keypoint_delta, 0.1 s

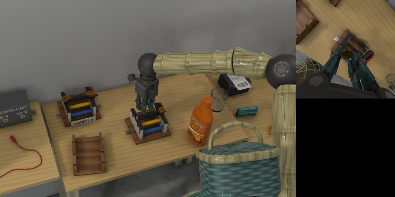R 83 1196 1073, 0 100 1, 72 0 69, 26. Camera 1356, 6 73 68, 100 -8 0

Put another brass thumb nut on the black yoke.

R483514488505501501495501495
